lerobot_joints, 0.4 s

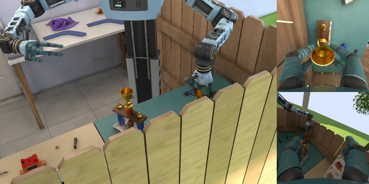R joints 66 65 -73 76 -10 70 153, 541 -227 499, 16 98 -7, 93 -13 35, 112, tips 19 -66 131, 19 66 131, -19 66 131, -19 -66 131. L joints 23 59 -27 97 62 -93 59, 450 384 264, 0 0 -100, -77 -64 0, 35, tips 19 25 130, 19 -26 131, -19 -27 131, -19 26 131. Torso joints 901. Base. Camera 1397 372 1035, -75 -21 -62, -21 97 -8
{"right_j1.pos": 65.8, "right_j2.pos": 64.7, "right_j3.pos": -73.1, "right_j4.pos": 76.4, "right_j5.pos": -10.2, "right_j6.pos": 69.8, "right_j7.pos": 153.0, "right_grip.pos": 100, "right_thumb_x.pos": 18.6, "right_thumb_y.pos": -65.9, "right_thumb_z.pos": 131.1, "right_index_x.pos": 18.6, "right_index_y.pos": 65.7, "right_index_z.pos": 131.2, "right_middle_x.pos": -18.6, "right_middle_y.pos": 65.7, "right_middle_z.pos": 131.2, "right_ring_x.pos": -18.6, "right_ring_y.pos": -65.7, "right_ring_z.pos": 131.2, "left_j1.pos": 23.4, "left_j2.pos": 59.2, "left_j3.pos": -26.9, "left_j4.pos": 97.5, "left_j5.pos": 62.0, "left_j6.pos": -93.4, "left_j7.pos": 59.5, "left_grip.pos": 32, "left_thumb_x.pos": 19.0, "left_thumb_y.pos": 25.4, "left_thumb_z.pos": 130.4, "left_index_x.pos": 18.6, "left_index_y.pos": -26.3, "left_index_z.pos": 130.9, "left_middle_x.pos": -18.6, "left_middle_y.pos": -27.0, "left_middle_z.pos": 130.9, "left_ring_x.pos": -18.6, "left_ring_y.pos": 26.2, "left_ring_z.pos": 130.5, "t1.pos": 900.9, "forward.pos": 0.0, "left.pos": 0.0, "turn_left.pos": 0.0}

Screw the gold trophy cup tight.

{"right_j1.pos": 65.7, "right_j2.pos": 64.7, "right_j3.pos": -73.1, "right_j4.pos": 76.3, "right_j5.pos": -10.2, "right_j6.pos": 69.8, "right_j7.pos": 153.0, "right_grip.pos": 100, "right_thumb_x.pos": 18.6, "right_thumb_y.pos": -65.8, "right_thumb_z.pos": 131.2, "right_index_x.pos": 18.6, "right_index_y.pos": 65.7, "right_index_z.pos": 131.2, "right_middle_x.pos": -18.6, "right_middle_y.pos": 65.7, "right_middle_z.pos": 131.2, "right_ring_x.pos": -18.6, "right_ring_y.pos": -65.7, "right_ring_z.pos": 131.2, "left_j1.pos": 26.9, "left_j2.pos": 62.6, "left_j3.pos": -32.7, "left_j4.pos": 97.7, "left_j5.pos": 65.6, "left_j6.pos": -90.2, "left_j7.pos": 2.3, "left_grip.pos": 18, "left_thumb_x.pos": 18.6, "left_thumb_y.pos": 11.1, "left_thumb_z.pos": 126.6, "left_index_x.pos": 18.6, "left_index_y.pos": -3.4, "left_index_z.pos": 123.4, "left_middle_x.pos": -18.6, "left_middle_y.pos": -4.0, "left_middle_z.pos": 123.3, "left_ring_x.pos": -18.6, "left_ring_y.pos": 4.0, "left_ring_z.pos": 123.1, "t1.pos": 901.0, "forward.pos": -0.1, "left.pos": 0.0, "turn_left.pos": 0.0}
